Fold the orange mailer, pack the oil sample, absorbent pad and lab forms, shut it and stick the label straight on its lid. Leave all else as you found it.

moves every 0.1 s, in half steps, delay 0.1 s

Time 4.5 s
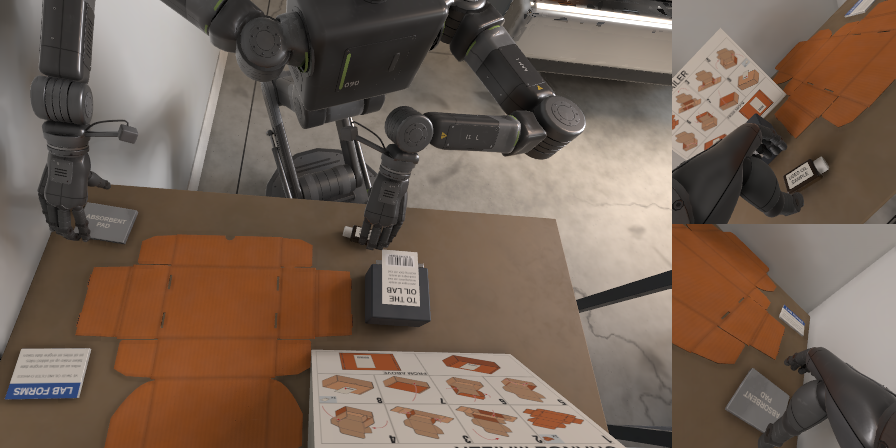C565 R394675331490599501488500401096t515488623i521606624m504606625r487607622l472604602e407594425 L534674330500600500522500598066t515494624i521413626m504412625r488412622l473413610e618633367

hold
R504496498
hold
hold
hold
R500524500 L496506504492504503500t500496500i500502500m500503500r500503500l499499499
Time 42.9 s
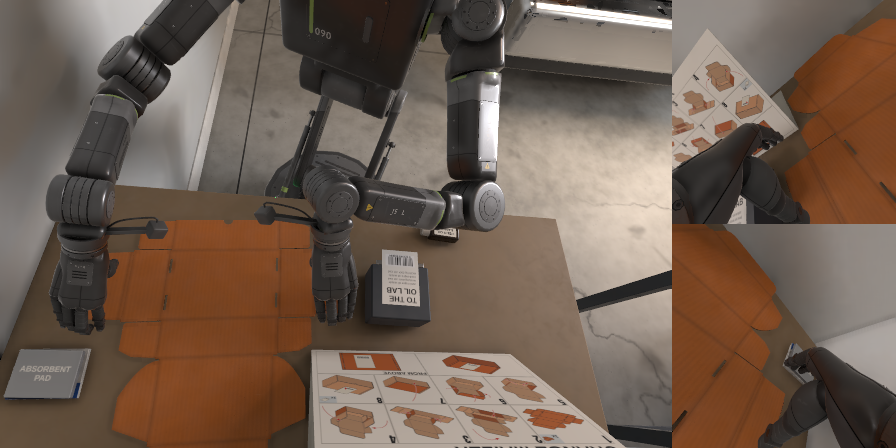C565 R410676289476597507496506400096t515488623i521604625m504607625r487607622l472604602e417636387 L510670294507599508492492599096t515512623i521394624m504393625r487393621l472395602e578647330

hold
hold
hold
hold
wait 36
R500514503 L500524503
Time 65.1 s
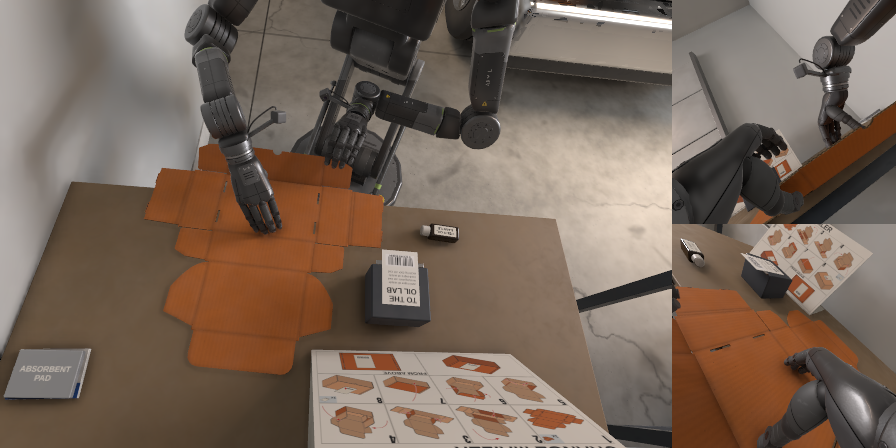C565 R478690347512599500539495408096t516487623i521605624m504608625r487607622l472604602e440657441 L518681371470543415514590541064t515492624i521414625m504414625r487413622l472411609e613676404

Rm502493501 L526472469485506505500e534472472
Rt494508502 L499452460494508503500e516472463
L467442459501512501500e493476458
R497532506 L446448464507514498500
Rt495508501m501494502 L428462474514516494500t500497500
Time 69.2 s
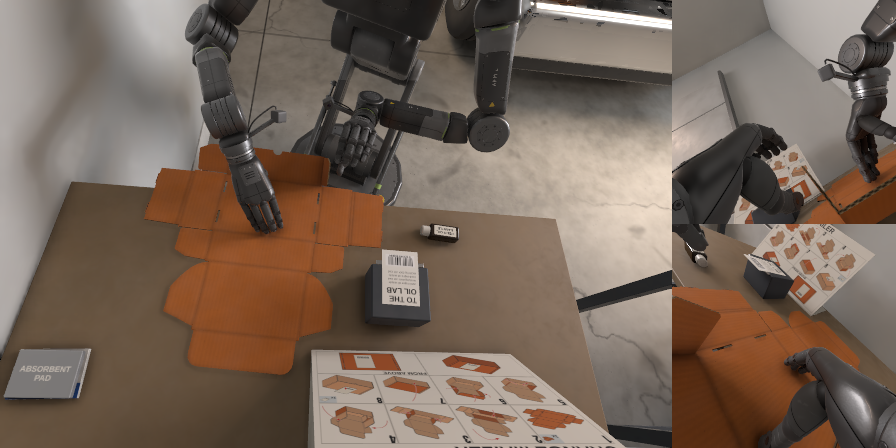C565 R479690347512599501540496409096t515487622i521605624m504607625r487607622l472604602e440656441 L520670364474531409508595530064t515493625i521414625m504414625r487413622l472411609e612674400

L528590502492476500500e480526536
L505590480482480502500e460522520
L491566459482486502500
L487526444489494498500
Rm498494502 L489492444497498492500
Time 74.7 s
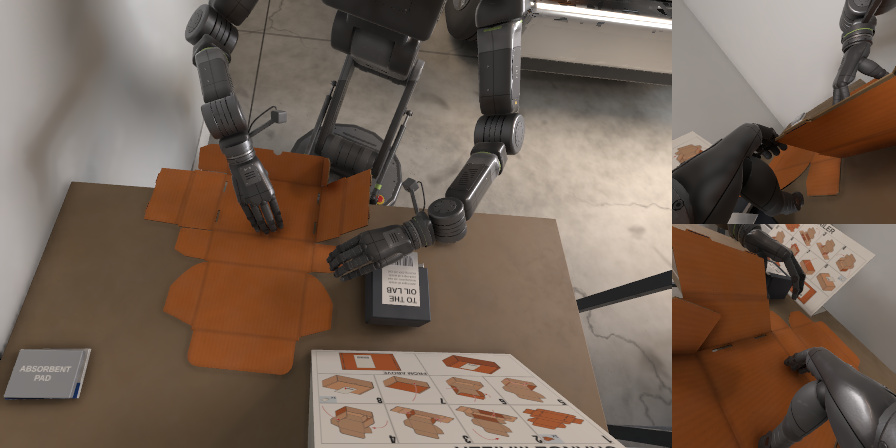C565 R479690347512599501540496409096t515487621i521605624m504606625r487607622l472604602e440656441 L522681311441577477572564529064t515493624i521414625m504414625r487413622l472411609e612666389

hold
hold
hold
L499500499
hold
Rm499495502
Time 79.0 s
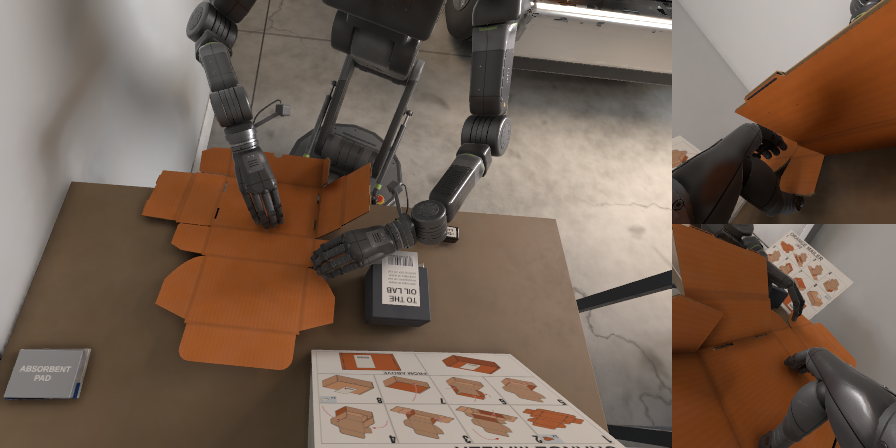C565 R479689348509598482540480411096t514487622i521605624m504607625r487607622l472604602e438661449 L514683312440576477571565527065t515494624i521414625m504414625r487413622l472411609e606667389

R496536496522498494500 L490492499501504496500
R494536497522498494500m500496501 L489492498501504496500t500498500
R496534499521500495500 L490490499503502497500t500497500
R496534502514500497500 L493494499501502499500
Rm499496502
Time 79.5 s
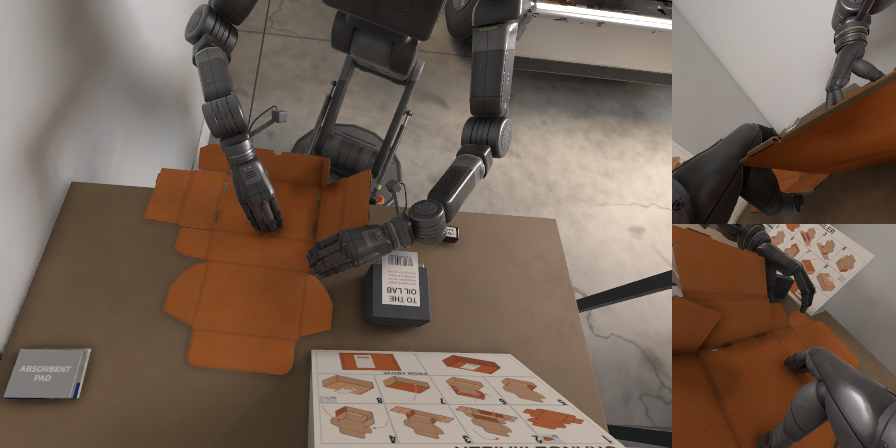C565 R479691347511599501540496408096t515488622i521605624m505607624r487607622l472604602e439657441 L512681312441578479574563525065t515493624i521414625m504414625r487413622l472411609e605665386

hold
Lt501498501
hold
hold
L496498499500500497500t501500500i500501500m500501500l500501500
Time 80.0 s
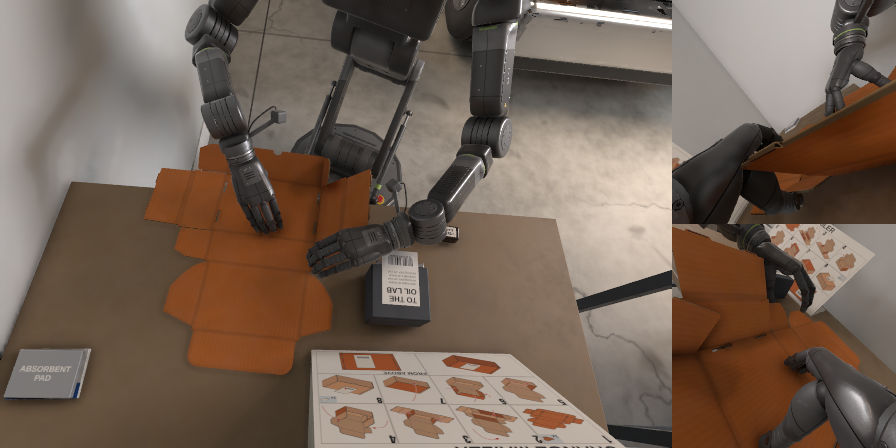C565 R479690347512599501540496409096t515488622i521605624m504606625r487607622l472604602e440656441 L512681312441578479574563525064t515493625i521414625m504414625r487413622l472411609e605665386

L484494499502504489500t500502500i500507500m500506500r500506500l500506500
Rm499497502 L470488500506510479500i500513500m500512500r500512500l500512500
L460484501510514471500i500512500m500512500r500512500l500512500
L453484503510514466500t500496500i500499500m500499500r500504500l500503500
L451488503509514464500t501482499i500501499m500498499
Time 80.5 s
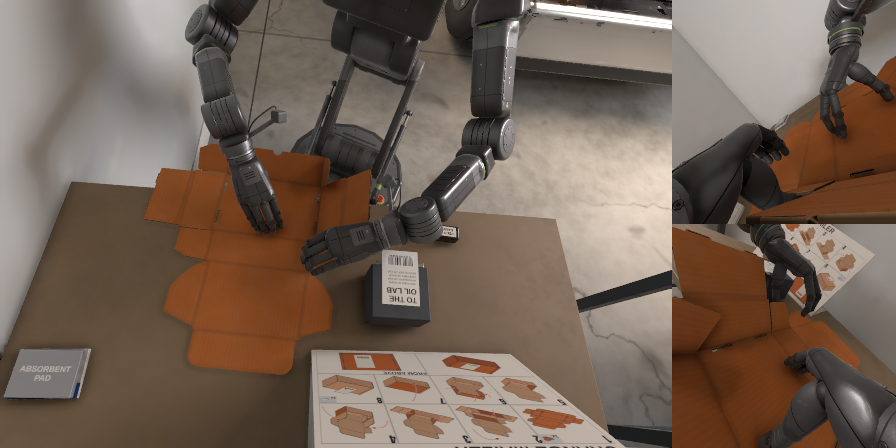C565 R479690347512599500540496409096t515488622i521605624m504606625r487607622l472604602e440656441 L506678313455588488586547522055t515495625i521426625m504425625r487425622l473423609e600657377

L446494505509516464500t502467495i499509498m500501498
L445504506507518466500t503459491i499517497m500507498
L442512506505520469500t503470492
Rm498497502 L444524508502520474500t502478491i500517496m501515498r500505500l500505500
L447532508501518482500t498522506i501491503m500501502
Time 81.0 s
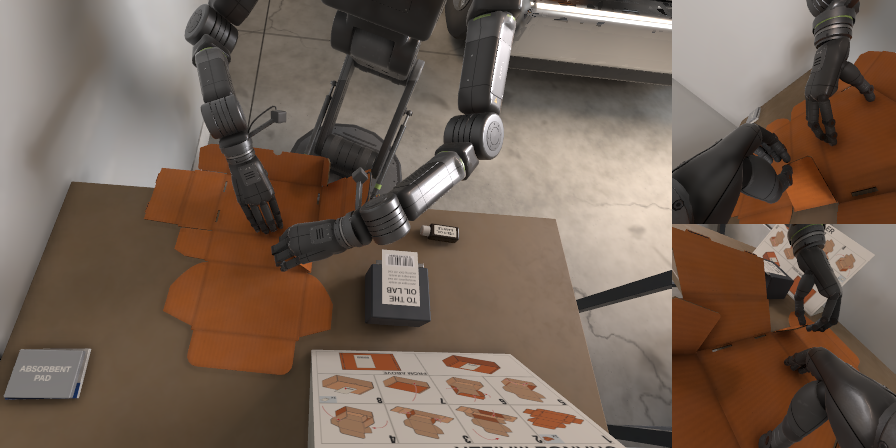C565 R479690347512599500540496409096t515488622i521605624m504606625r487607622l472604602e440656441 L493680315479598498597521509002t518453617i520441622m504430623r487423622l473422609e581645369

L459536506501512490500t497530508
L475530504t498526507r500502500
Rm498497501 L490518499500502500500t499514502
Lt500506501
L511490497500504503500
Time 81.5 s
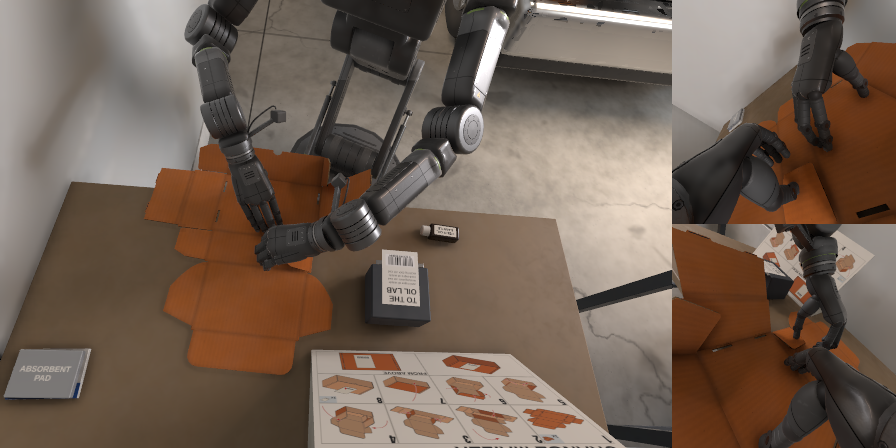C565 R479690347512599500540495409096t515488622i521605624m504606626r487607622l472604602e440656441 L488686316484599499599516503037t515481624i521429626m504429625r487428622l473426609e573643370

L525478496499508504500
L542474496500514500500t500499500
L551476495498516493500t500498500
L542484496491514489500t500496500
Rm498497501 L530494497480512487500t500495500
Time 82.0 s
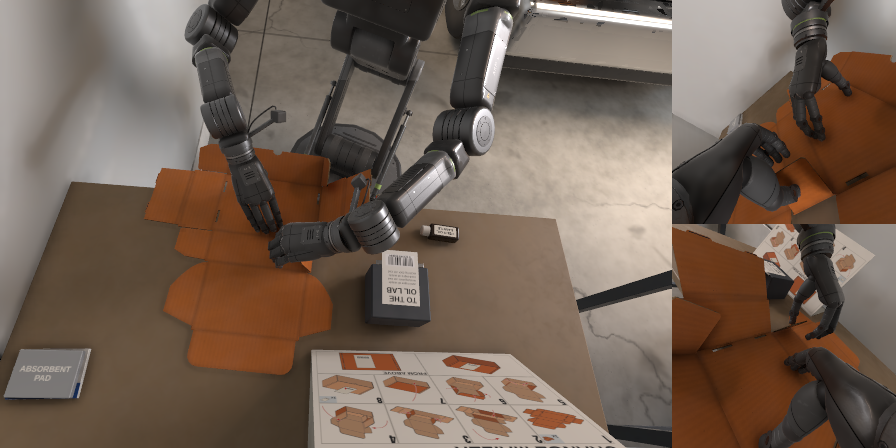C565 R479690347512599500541496409096t515488622i521605624m504606625r487607622l472604602e440656441 L496681316485599499599515494039t515483625i521429626m504429625r487428622l473426609e578642368

L515502498470508486500t500496499e534500496
L511504497466504487500
L506506497464504489500
L506508497464504489500
L504506498464504489500
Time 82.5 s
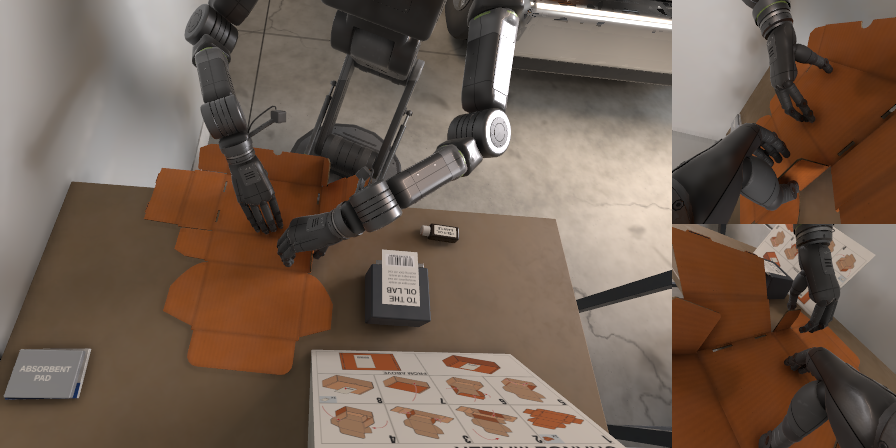C565 R479690347512599501541496409096t515488622i521605624m504606625r487607622l472604602e440656441 L501681315496596471599500486034t515478624i521429626m504429625r487428622l473426609e587643368

L507504498468502490500
L517500497479502494500
L527498495490500496500
L522498494
L508498497500500500500
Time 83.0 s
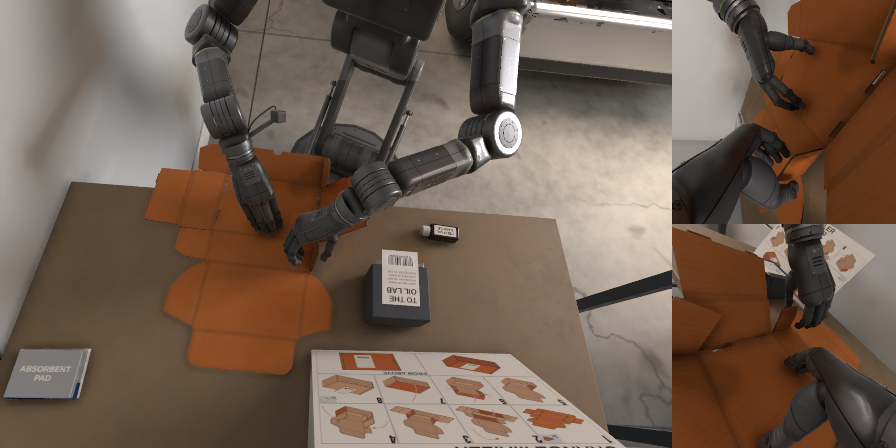C565 R479690347512599501541496409096t515488622i521605624m504606625r487607622l472604602e440656441 L505681314501589455599492486034t515478624i521429626m504429625r487428622l473426609e594644368

hold
hold
Rm499497501
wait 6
Lt500497500i500505500m500504500r500504500l500503500
Lt500496500i500506500m500505500r500505500l500504500
Li500506500m500505500r500505500l500504500
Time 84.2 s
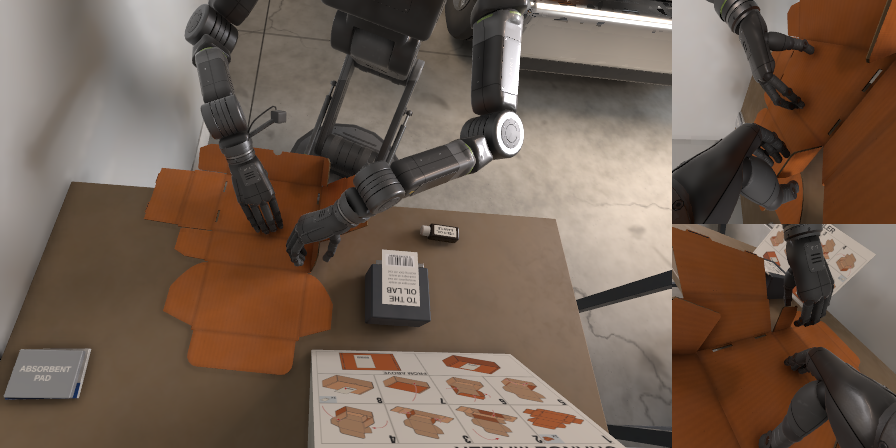C565 R479690347512599501541496409096t515488622i521605624m504606625r487607622l472604602e440656441 L506681314500590455599492485031t515477624i521431626m504430625r487430622l473427609e594644368

Rm499497502 Lt500496500i500506500m500505500r500505500l500505500
Lt500497500i500506500m500505500r500505500l500505500
Lt500497500i500506500m500505500r500505500l500505500
Lt500496500i500506500m500505500r500505500l500505500
Lt500496500i500506500m500505500r500505500l500505500
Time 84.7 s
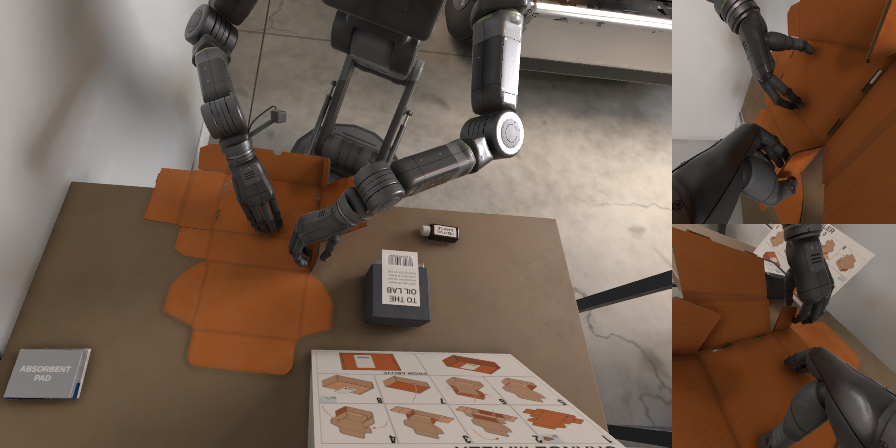C565 R479690347512599501540496409096t515488622i521605624m504606625r487607622l472604602e440656441 L506681314500590455599492485019t515472624i521440626m504437626r487437622l473434609e594644368

Lt500496500i500506500m500506500r500505500l500505500
Lt500496500i500506499m500506499r500505500l500505500
Lt500496500m500506499r500505500l500505500
Lt500496500m500505500r500505500l500505500
Lt500498500r500504500l500506500
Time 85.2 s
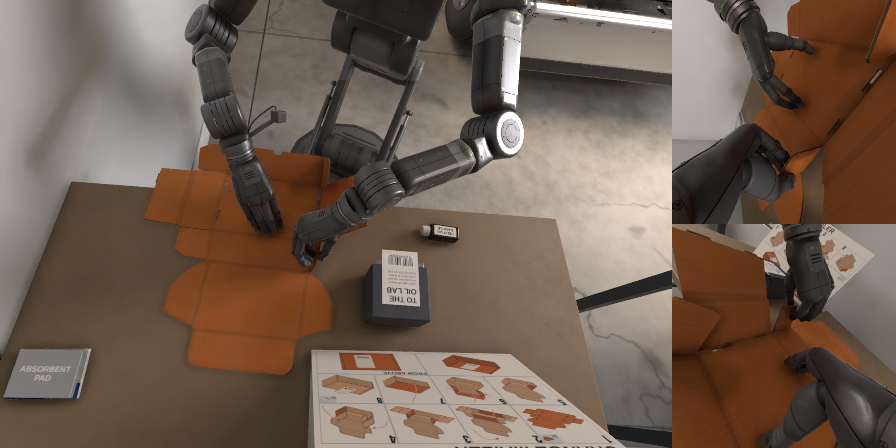C565 R479690347512599501540496409096t515488622i521605624m504606625r487607622l472604602e440656441 L506681314500590455599492485004t515466624i521448625m504447625r487445622l473442609e594644368

Lt500493498i499504499m500500499r500506500l500507500
Lt502483494i499510496m500502498
Lt503474488i498515493m501504496
Lt503476489
Rm498498501 Lt503476490i499518492m501506498r500501500l500502500
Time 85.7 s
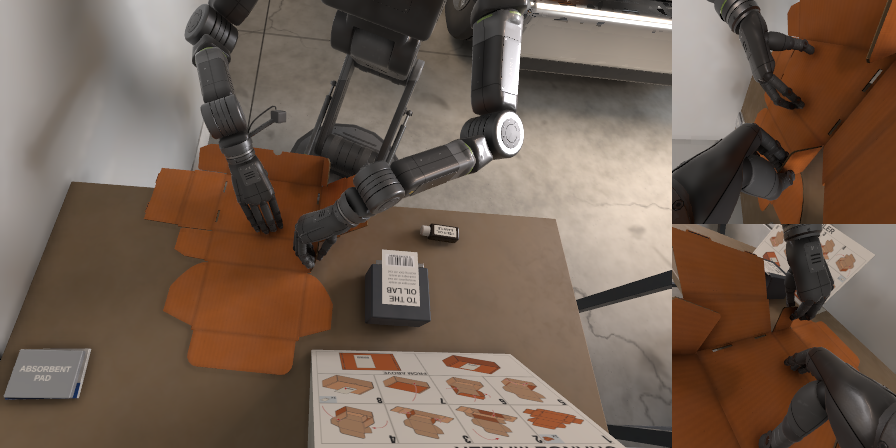C565 R479690347512599501540496409096t515488622i521605624m504606625r487607622l472604602e440656441 L505681314500590456599492485000t515461623i518448625m504449624r487452622l473450610e594644368

Lt503478491i502519492m500506498
Rt499504501 Li502519492
Lt501478490
hold
hold
Rt499505501 L501490520494500500500
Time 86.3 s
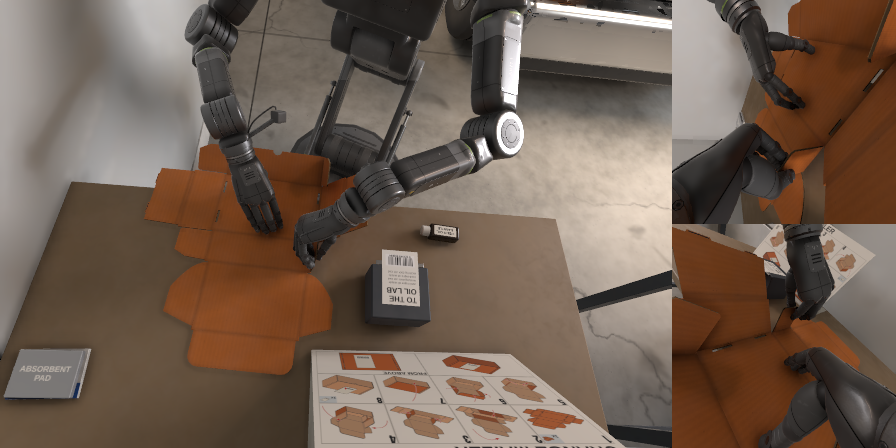C565 R479690347512599501541496409096t515488622i521605624m504606625r487607622l472604602e440656441 L505680314500589455599493485000t516462623i520449626m504450624r487453622l473451610e594644368

L500480541487500499500
L499476557483500501500
L499484562485500502500
L500494568486500501500
L498504569486500501500
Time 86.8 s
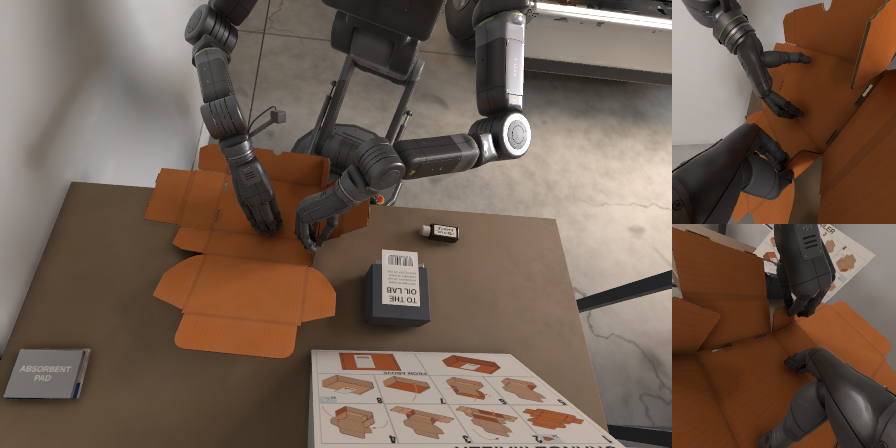C565 R479690347512599501541496409096t515488622i521605624m504606625r487607622l472604602e440656441 L506676321499584446599492487000t515462623i520449626m504450624r487453622l473451610e600646370

L498516569484500499500
Rm498499502 L500526565484500499500
L502534557486502501500
L503538547490502502500t505476490i499517492r501504498
Rm498499501 L504524523
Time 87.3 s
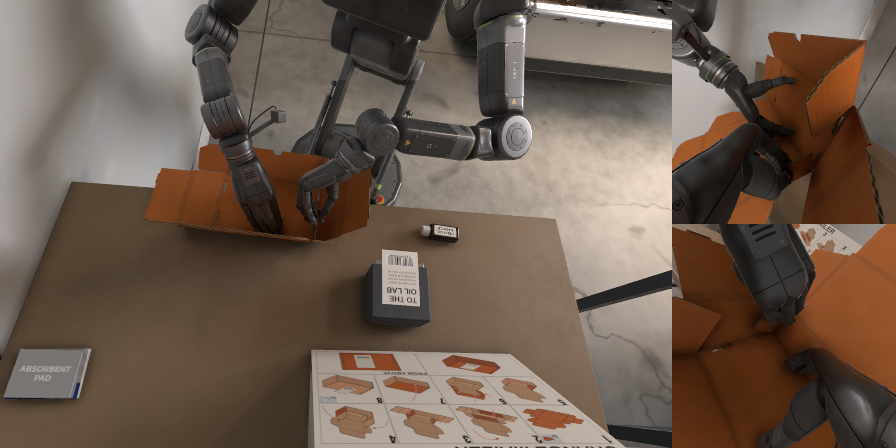C565 R479690347512599500541495409096t515488622i521605624m504606626r487607622l472604602e440656441 L506679336499575434599491488000t513462623i520449625m504450624r487452622l473451610e605652375

L501506499504500498500
L502486472511500497500
Rl498502499 L500476453517498497500
Rl499501499 L499476442518498498500
L495482444517500499500
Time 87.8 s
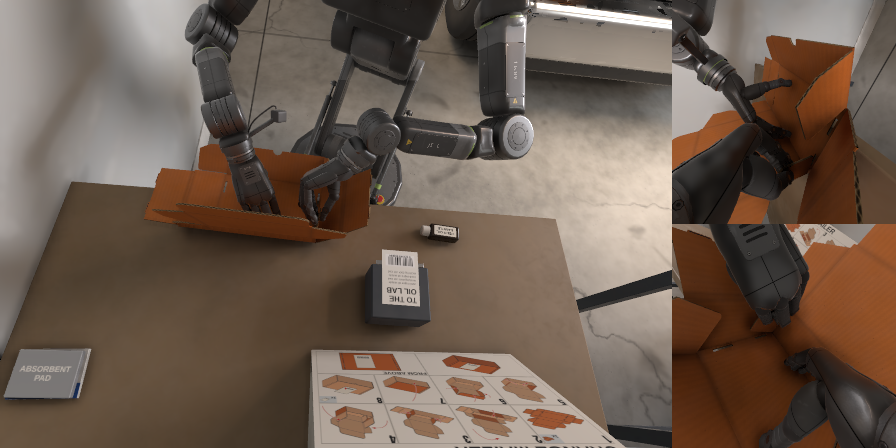C565 R479690347512599501541496409096t514489622i521605624m504607626r487607622l472604602e440656441 L507678335499577436599491487000t514463624i521450625m504450624r487452622l473451610e605651374

L496492461511500500500
Rl500502499
Lt505475489i498515493r500500499
Rm499498501 Lm500504498r500501500
hold
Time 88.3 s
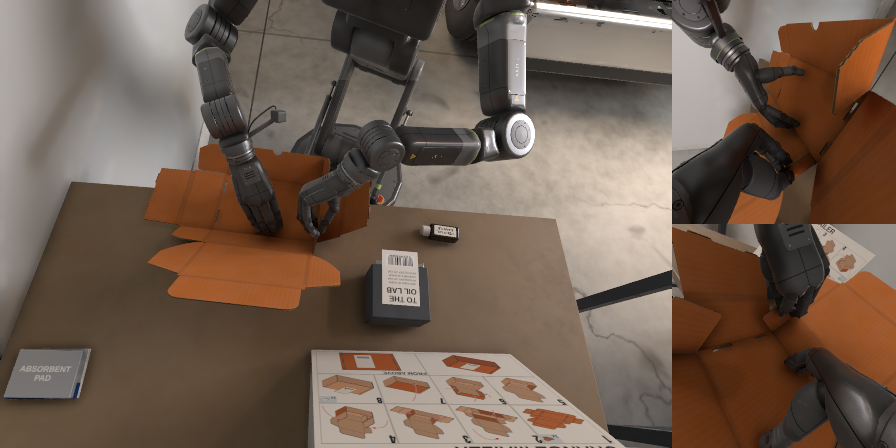C565 R479690347512599501541496409096t514488622i521605624m504607626r487607622l472604602e440656441 L506676328499582443599492487000t515463624i521450625m504450624r488456620l473451610e602647371

Rm499498500 Lt505476490
Lt502488496i500507497m501502499r500500499
Lt500501500i501500500m501500500
Li500499500m500499500r500498500l500499500
L499500499t500502500i500498500m500498500r500497500l500498500
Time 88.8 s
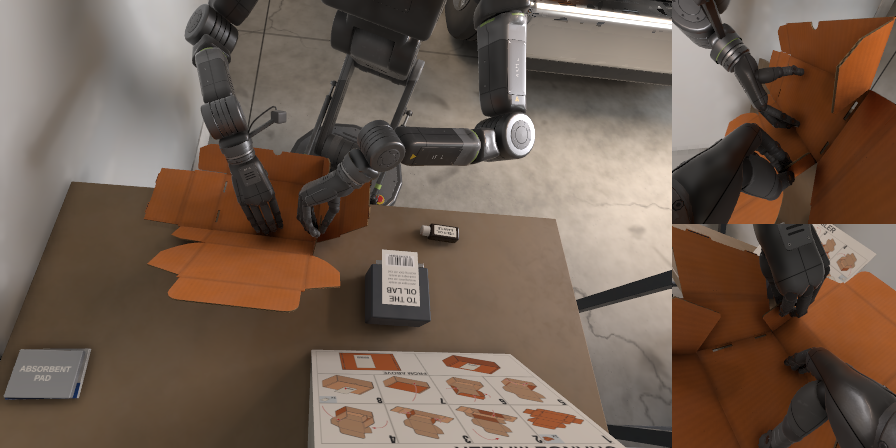C565 R479690347512599501541496409096t515488622i521605624m504607624r487607622l472605602e440656441 L506676327499582443599492487000t514465624i520449625m504450624r488456619l473451610e602647371

Lt500501500i500498500m500497500r500496500l500497500
Rm499498502 Lt500503500i500497500m500496500r500495500l500496500
Lt500508500i500487500m500489500r499485501l500488500
Lt501510500i500485500m500487501r500482502l499486500
Lt501507500i500488500m500489501
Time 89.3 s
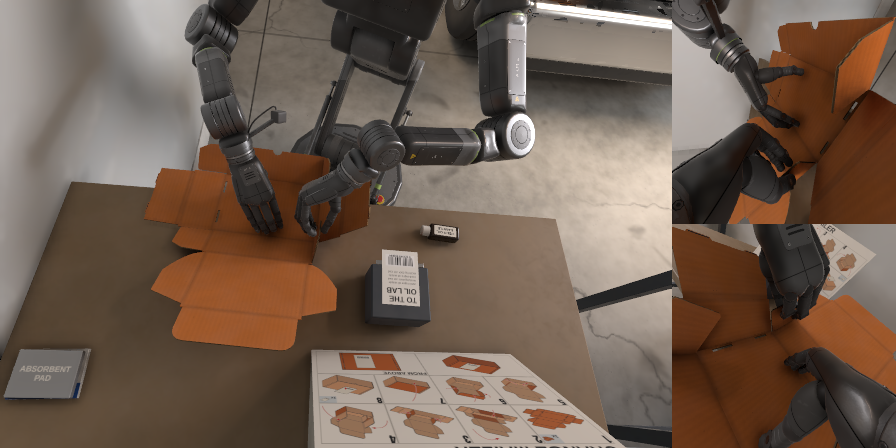C565 R479690347512599501541496409096t515488622i521605624m504606625r487607622l472605602e440656441 L506676327499582443599492487014t514470624i520441625m504441624r488445620l473443610e602647371

Lt501502500i501495500r500491501l500493500
Lt500499500l500494500
Lm500499500
Lr500499500
hold
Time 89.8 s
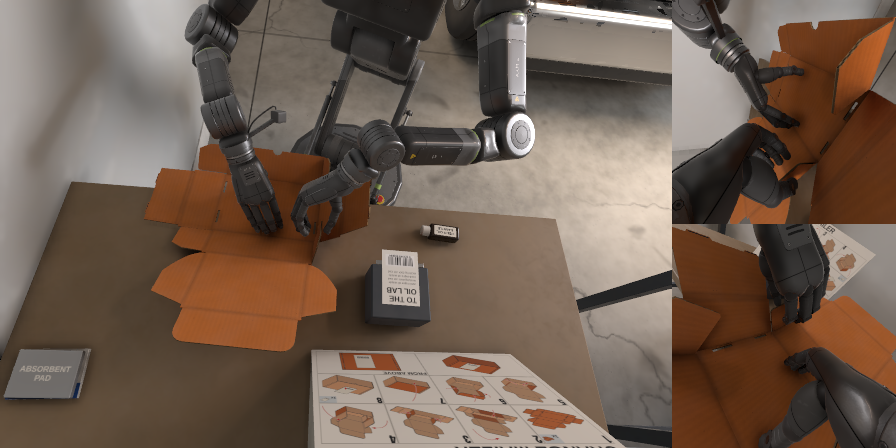C565 R479690347512599501541496409096t515488622i521605624m504606625r487607622l472605602e440656441 L506676328499582443599492487026t515474624i521433625m504433625r488432621l473430609e602647371

hold
hold
hold
hold
hold
hold
Rt500504501m498498502
hold
hold
hold
hold
hold
hold
Rm498499501
hold
hold
hold
Rm498499500
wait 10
R497496506506502500500t500509503i500499500m499497501r500498500l500499501 L499472518t500502500i500498500m500498500r500498500l500498500
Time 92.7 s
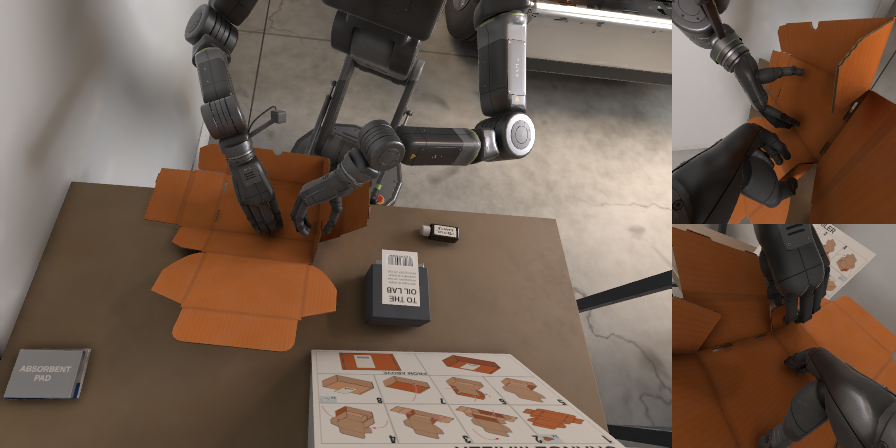C565 R479690347512599501541496409096t515488622i521605624m504606625r487607622l472605602e440656441 L506676327499582443599492487026t515474624i521433625m504433625r488432621l473430609e602647371

R497458509506504500500t500516503i500493501m500491501r500492500l500495503 L499442540t500507500i500492500m500492500r500492500l500492500
R491416513506510500500t500517502i500488501m500486501r500488500l500491505 L494420554506494503500t500513500i500487500m500487500r500488500l500487500
R479394519501516501500i500486501m501489500r500488500 L486424556511484502500t500517500i500484500m500484500r500486500l500484500
R456402533500524506500t500501499i500488500m500489499r500488500l501491504 L478444545517476505500t500518500i500483500m500483500r500484500l500484498
R429422541500532508500t500501500i500496500m500496500r500495500l501492503 L470466527520470505500t500518500i500482500m500482500r500482500l500485496
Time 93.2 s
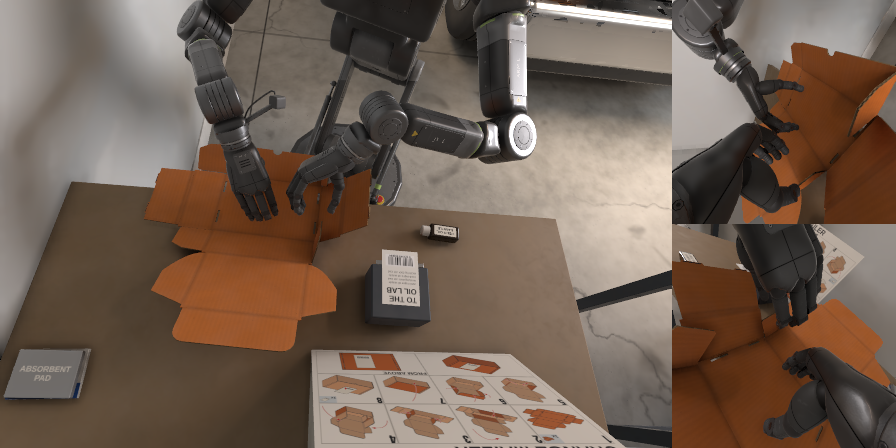C565 R476675349511599503533499406071t515507625i521591626m504594626r487594622l472596607e434650441 L505662337502585447600494493055t515488624i521418626m504418625r488419622l472414610e598644368

R410440526500534508500t500501500i500497500m500495500r500495500l500496502 L467484515523466505500t500517500i500485500m500482500r500481500l500487495
R401448504499532507500t500508500i500497500m500499500r500497500l500497501 L466486513523466505500t500515499i500486499m500485500r500484500l500489495
R400456481500528506500t501522498i499489500m500494500 L468486511521468506500
R398458466500526506500t501500500i500499500m500499500 L469486512520468508500
R402464455500522506500t500494500m500499500 L469486512520466508500
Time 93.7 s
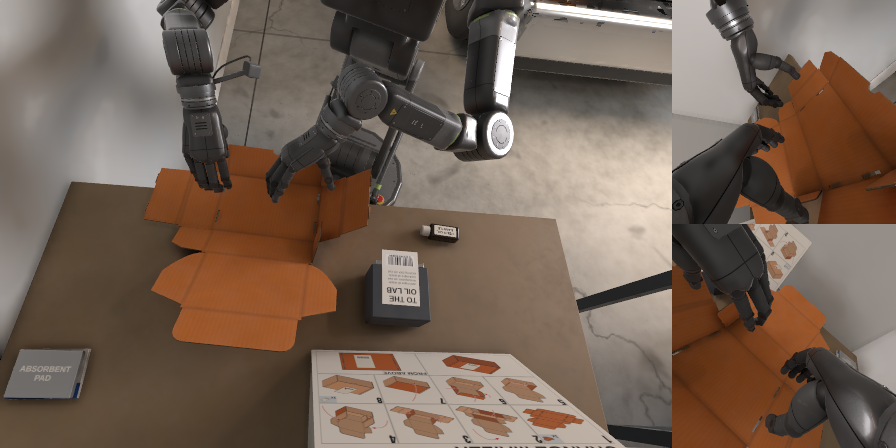C565 R453662351506600501507500400051t515518624i521582626m504586625r487587622l473588610e427643443 L497658342509593466598497520096t515511624i521395625m504395626r487395622l473397603e585644368

R403466451500520506500 L469486512522466509500
R411470452500518506500 L471484514520466511500e459496503
R423474459500516506500 L471484514519468512500e463496504
R451482474500510506500 L471484514517466514500
R478490488499506504500 L474486514516466515500
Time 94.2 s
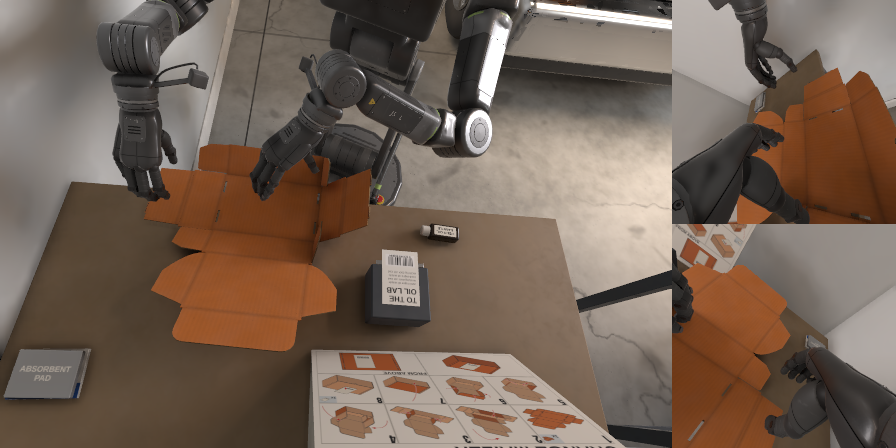C565 R432655340502600501492501400063t515508625i521586626m504587625r487587622l473588610e427635437 L489655345509598483590500544096t515511623i521395625m504395626r487395622l472397603e577643369

R497496497499502501500 L474488514515468516500
L474486514515468516500
L472486515518466516500e475496507
L474486514518466516500e480488501
L475486512513470515500e483490501
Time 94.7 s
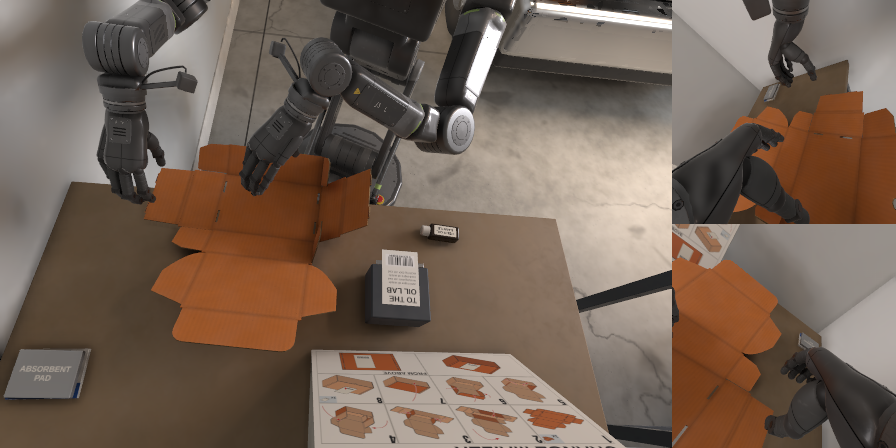C565 R429654339501600501490501401063t515508625i521586626m504587625r487587622l473588610e428633435 L481652349496600500571503570096t515511623i521395625m504395626r487395622l472397603e568643371

L481490509510476512500
L489492506506484508500
hold
L503498503501500501500
hold
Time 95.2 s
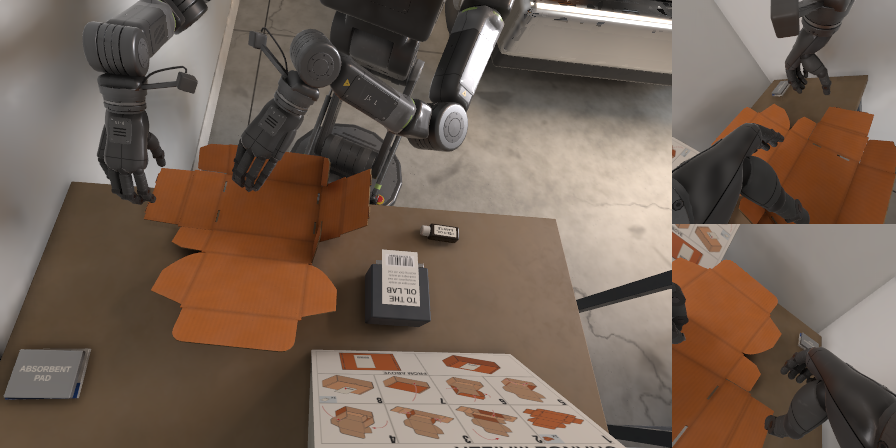C565 R429654339501600501490501401063t515508625i521586626m504587625r487587622l473588610e428634435 L476650351489599505560503580096t515511623i521395625m504395626r487395622l472397603e565643372

R501498501
B501497505
B503488517
B505479530
B506477533
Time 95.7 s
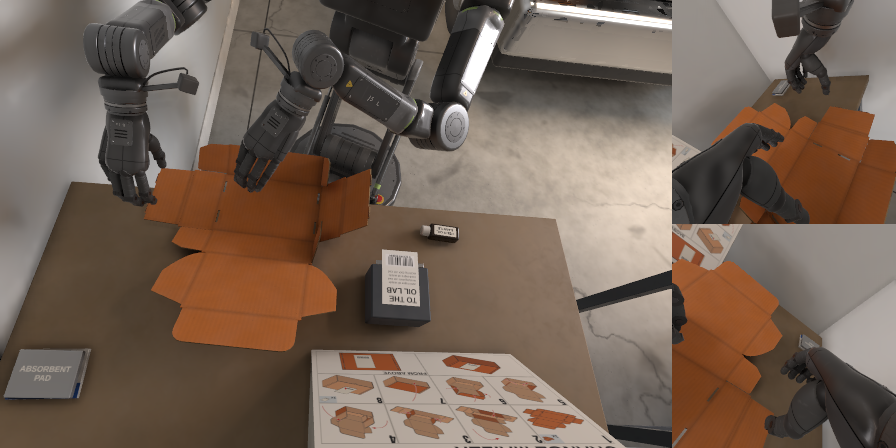C565 R431654335501600501493501400063t515508625i521586626m504587625r487587622l473588610e425634431 L478650349488599505558502582096t515511623i521395625m504395626r487395622l472397603e565643374

B504484523
hold
hold
hold
hold
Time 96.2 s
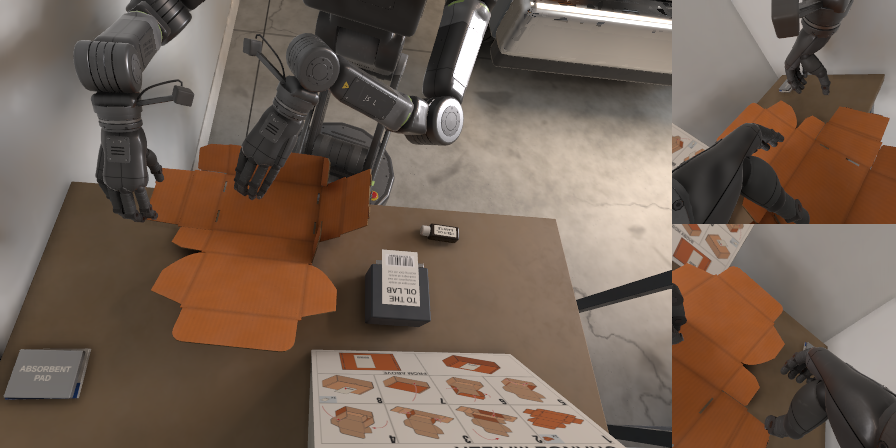C565 R432654331501600501499501400063t515508625i521586626m504587625r487587622l473588610e423634427 L479650347488599505553502585096t515511623i521395625m504395626r487395622l472397603e566643376

hold
hold
hold
hold
hold
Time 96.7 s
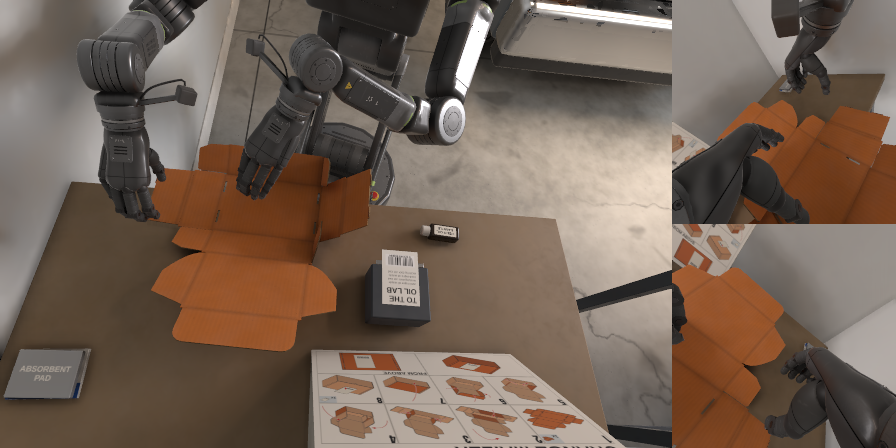C565 R431654331501600501498501400063t515508625i521586626m504587625r487587622l473588610e422634427 L478650347488599505553502585096t515511623i521395625m504395626r487395622l472397603e565643376

hold
R501502501 L501502501
R501524501499500501500 L503524503
R503550500497500500500 L504552504
R506564500496500502500 L506576503
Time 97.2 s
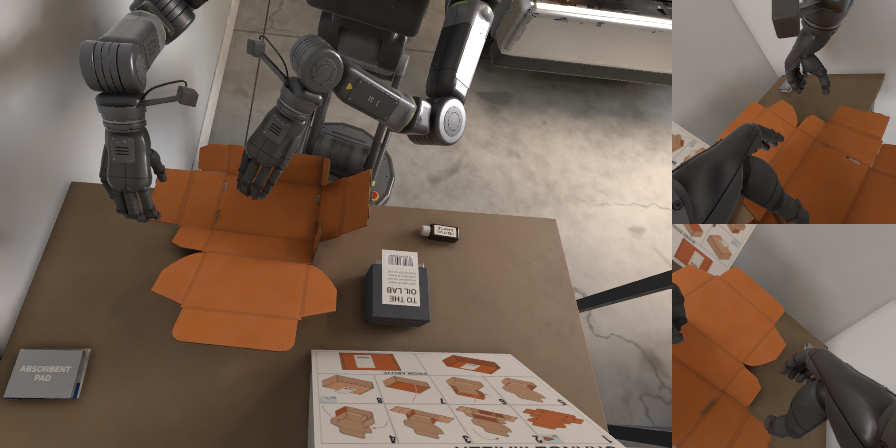C565 R431656331501600500499500400063t515508625i521586626m504587625r487587622l473588610e422634427 L478652347488599505553502585096t515511623i521395625m504395626r487395622l472397603e565644376

R504562498 L506586503
R504542501 L503592503500498500500
R503518500 L503588503
L503580503
L504566501
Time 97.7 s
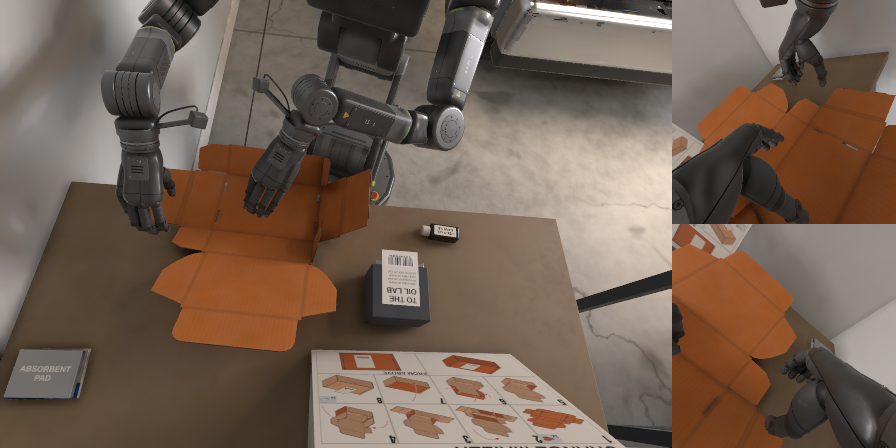C565 R432668330500600499499499400063t515508625i521586626m504587625r487587622l473588610e423641430 L479673347488599505553502585096t515511623i521395625m504395626r487395622l472397603e570654382

L501542501
hold
L501498501499500501500
hold
hold
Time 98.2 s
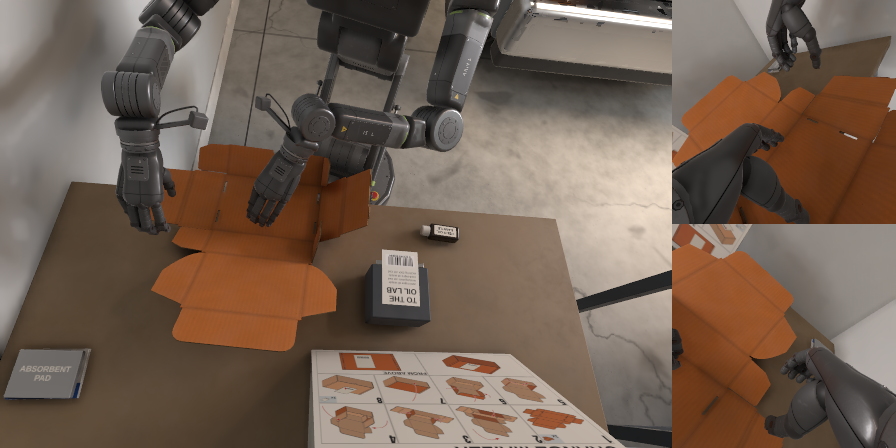C565 R432668330500600499499499400063t515508625i521586626m504587625r487587622l473588610e424641430 L479682347488599505553502585096t515511623i521395625m504395626r487395622l472397603e571658385

L501512501
L500526500e503502503
L500534500e503506503
L500528500499500499500
R503498503 L501520501
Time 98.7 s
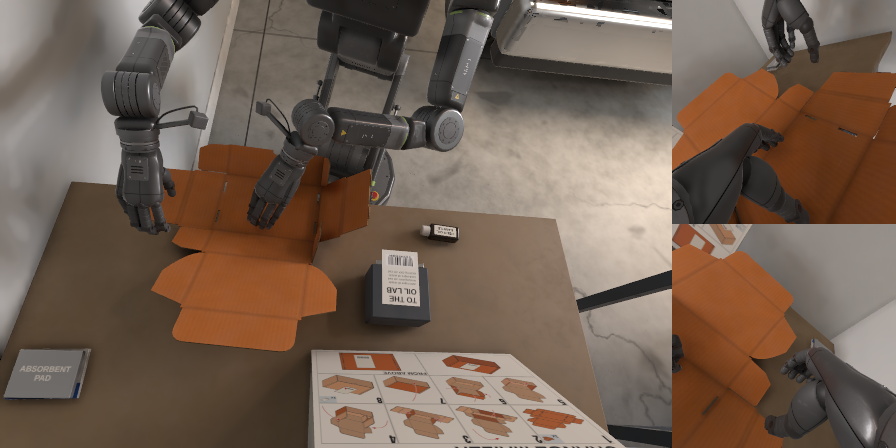C565 R432668330500600499499499400063t515508625i521586626m504587625r487587622l473588610e424641430 L478687347488599504553502585096t515511623i521395625m504395626r487395622l472397603e572660385

hold
L501498501
hold
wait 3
L504496504
L506494505
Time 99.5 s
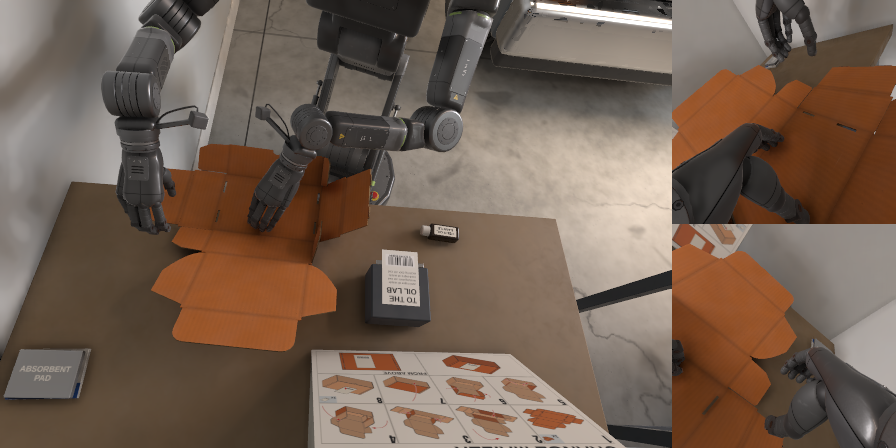C565 R432668330500600499499499400063t515508625i521586626m504587625r487587622l473588610e423641430 L478689347489599504553502585096t515511623i521395625m504395626r487395622l472397603e572660386

hold
hold
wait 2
L501504501
L501508501
L501514501
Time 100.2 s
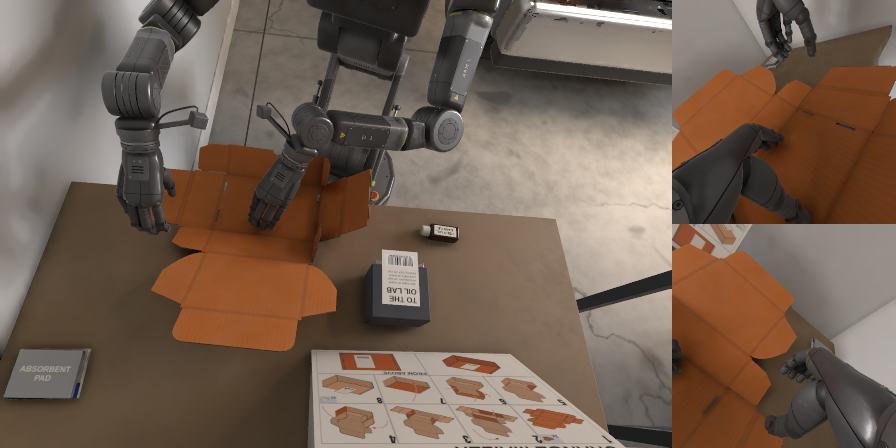C565 R432668330500600499499499400063t515508625i521586626m504587625r487587622l473588610e423641430 L479689348489599504553503585096t515511623i521395625m504395626r487395622l472397603e572660386

L501514501
L503518503
L503522503
L504524501
L504526501t501499500
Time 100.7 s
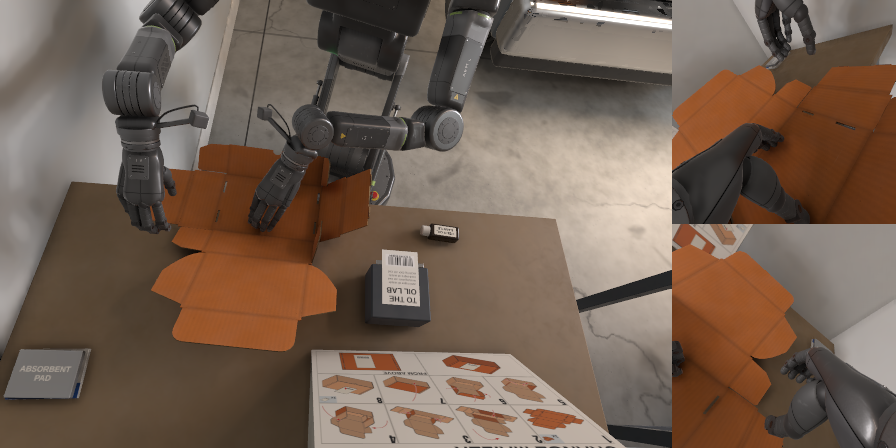C565 R432668330500600498499498400063t515508625i521586626m504587625r487587622l473588610e424641430 L479690347488599502552505585096t515512623i521395625m504396625r487395622l472397603e573661386

Lm500498501
L504526504
Lt501497501m500497501
hold
Lm501497501
L504530504t501496501m501496501
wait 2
Lt502495501
Lm501496501
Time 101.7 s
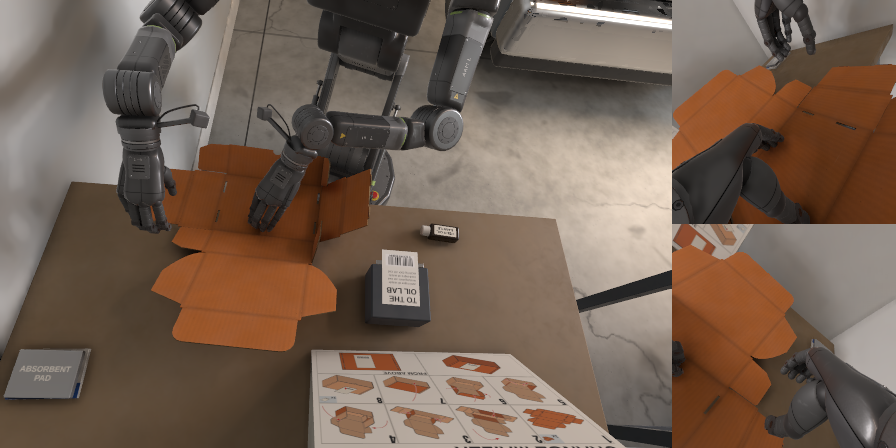C565 R432668331500600498499498400063t515508625i521586626m504587625r487587622l473588610e424641430 L479690348488599502552505585096t515513622i521395625m504395625r487395622l472397603e572661386

hold
Lt502495501m501496501
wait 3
R494530478
R491560459
R493582455
R496580463499500501500
